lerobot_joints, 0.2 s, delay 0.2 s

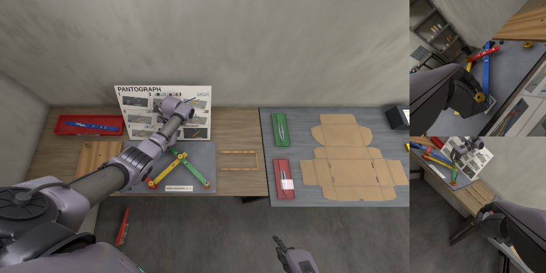R joints -38 27 131 41 -57 -34, 251 -270 166, 0 0 -100, 70 71 0, 0, tips 33 78 95, 26 110 121, 5 40 64, -11 37 59, -27 36 54. L joints 22 10 50 17 -109 -169, 366 367 49, 0 0 -100, 95 31 0, 21, tips 15 -29 124, 22 -65 125, 5 -64 125, -12 -43 56, -28 -39 51. Torso joints 623. Base. Head 35 68. Camera 207 33 939, 31 22 -93, 57 -82 0
{"right_j1.pos": -38.4, "right_j2.pos": 27.3, "right_j3.pos": 130.9, "right_j4.pos": 40.7, "right_j5.pos": -57.1, "right_j6.pos": -33.8, "right_grip.pos": 0, "right_thumb_x.pos": 33.2, "right_thumb_y.pos": 78.0, "right_thumb_z.pos": 95.0, "right_index_x.pos": 26.5, "right_index_y.pos": 110.3, "right_index_z.pos": 121.2, "right_middle_x.pos": 5.0, "right_middle_y.pos": 39.8, "right_middle_z.pos": 64.1, "right_ring_x.pos": -11.2, "right_ring_y.pos": 37.0, "right_ring_z.pos": 58.7, "right_little_x.pos": -26.8, "right_little_y.pos": 36.2, "right_little_z.pos": 54.4, "left_j1.pos": 22.4, "left_j2.pos": 10.2, "left_j3.pos": 49.7, "left_j4.pos": 16.9, "left_j5.pos": -109.2, "left_j6.pos": -168.9, "left_grip.pos": 22, "left_thumb_x.pos": 15.4, "left_thumb_y.pos": -28.5, "left_thumb_z.pos": 124.4, "left_index_x.pos": 22.1, "left_index_y.pos": -65.0, "left_index_z.pos": 125.4, "left_middle_x.pos": 5.0, "left_middle_y.pos": -64.0, "left_middle_z.pos": 125.3, "left_ring_x.pos": -11.7, "left_ring_y.pos": -42.6, "left_ring_z.pos": 56.1, "left_little_x.pos": -27.6, "left_little_y.pos": -39.3, "left_little_z.pos": 51.1, "t1.pos": 622.7, "forward.pos": 0.0, "left.pos": 0.0, "turn_left.pos": 0.0, "pan.pos": 35.0, "tilt.pos": 67.9}

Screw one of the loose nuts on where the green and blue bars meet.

{"right_j1.pos": -38.5, "right_j2.pos": 27.2, "right_j3.pos": 130.9, "right_j4.pos": 40.7, "right_j5.pos": -57.1, "right_j6.pos": -33.9, "right_grip.pos": 0, "right_thumb_x.pos": 32.9, "right_thumb_y.pos": 78.1, "right_thumb_z.pos": 94.4, "right_index_x.pos": 26.3, "right_index_y.pos": 110.4, "right_index_z.pos": 121.2, "right_middle_x.pos": 5.0, "right_middle_y.pos": 40.0, "right_middle_z.pos": 64.7, "right_ring_x.pos": -11.1, "right_ring_y.pos": 37.1, "right_ring_z.pos": 58.6, "right_little_x.pos": -26.6, "right_little_y.pos": 36.2, "right_little_z.pos": 54.4, "left_j1.pos": 18.5, "left_j2.pos": 17.2, "left_j3.pos": 56.2, "left_j4.pos": 40.4, "left_j5.pos": -104.7, "left_j6.pos": -139.6, "left_grip.pos": 31, "left_thumb_x.pos": 15.4, "left_thumb_y.pos": -24.4, "left_thumb_z.pos": 124.2, "left_index_x.pos": 22.1, "left_index_y.pos": -69.4, "left_index_z.pos": 125.5, "left_middle_x.pos": 5.0, "left_middle_y.pos": -68.4, "left_middle_z.pos": 125.3, "left_ring_x.pos": -11.6, "left_ring_y.pos": -42.7, "left_ring_z.pos": 56.0, "left_little_x.pos": -27.7, "left_little_y.pos": -38.8, "left_little_z.pos": 51.0, "t1.pos": 622.6, "forward.pos": 0.1, "left.pos": -0.2, "turn_left.pos": 0.0, "pan.pos": 35.0, "tilt.pos": 67.9}
